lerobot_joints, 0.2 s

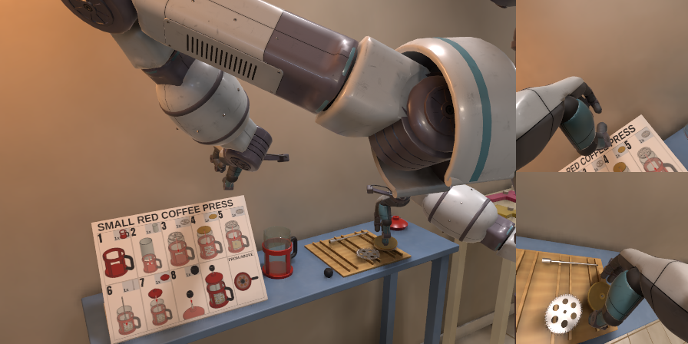R joints 27 20 -30 107 2 -89 53, 649 -128 69, -2 7 -100, 94 -34 -4, 84, tips 22 6 153, 30 110 154, 6 110 154. L joints -19 122 -6 137 -4 -59 123, 572 413 346, 50 18 -85, -85 -9 -52, 12, tips 24 -35 133, 26 -81 135, 8 -54 93. Torso joints 565. Base. Camera -525 583 699, 93 -23 -29, -25 -97 -3
{"right_j1.pos": 26.9, "right_j2.pos": 20.0, "right_j3.pos": -30.1, "right_j4.pos": 106.6, "right_j5.pos": 2.0, "right_j6.pos": -88.8, "right_j7.pos": 52.6, "right_grip.pos": 70, "right_thumb_x.pos": 21.6, "right_thumb_y.pos": 5.8, "right_thumb_z.pos": 152.9, "right_index_x.pos": 29.6, "right_index_y.pos": 109.9, "right_index_z.pos": 154.3, "right_middle_x.pos": 6.0, "right_middle_y.pos": 109.9, "right_middle_z.pos": 154.5, "left_j1.pos": -18.7, "left_j2.pos": 122.1, "left_j3.pos": -5.7, "left_j4.pos": 136.9, "left_j5.pos": -3.7, "left_j6.pos": -58.9, "left_j7.pos": 123.3, "left_grip.pos": 10, "left_thumb_x.pos": 24.2, "left_thumb_y.pos": -35.3, "left_thumb_z.pos": 133.2, "left_index_x.pos": 26.0, "left_index_y.pos": -81.0, "left_index_z.pos": 135.1, "left_middle_x.pos": 8.3, "left_middle_y.pos": -54.2, "left_middle_z.pos": 93.4, "t1.pos": 565.4, "forward.pos": 0.0, "left.pos": 0.0, "turn_left.pos": 0.0}

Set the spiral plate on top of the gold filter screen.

{"right_j1.pos": 26.9, "right_j2.pos": 22.7, "right_j3.pos": -30.9, "right_j4.pos": 107.6, "right_j5.pos": 7.8, "right_j6.pos": -83.8, "right_j7.pos": 45.7, "right_grip.pos": 70, "right_thumb_x.pos": 21.7, "right_thumb_y.pos": 5.9, "right_thumb_z.pos": 152.9, "right_index_x.pos": 29.5, "right_index_y.pos": 109.4, "right_index_z.pos": 154.3, "right_middle_x.pos": 6.0, "right_middle_y.pos": 110.2, "right_middle_z.pos": 154.5, "left_j1.pos": -18.7, "left_j2.pos": 122.1, "left_j3.pos": -5.7, "left_j4.pos": 136.9, "left_j5.pos": -3.7, "left_j6.pos": -58.9, "left_j7.pos": 123.3, "left_grip.pos": 10, "left_thumb_x.pos": 24.1, "left_thumb_y.pos": -35.5, "left_thumb_z.pos": 133.0, "left_index_x.pos": 26.0, "left_index_y.pos": -80.9, "left_index_z.pos": 135.0, "left_middle_x.pos": 8.3, "left_middle_y.pos": -54.3, "left_middle_z.pos": 93.2, "t1.pos": 565.6, "forward.pos": 0.0, "left.pos": 0.0, "turn_left.pos": 0.0}
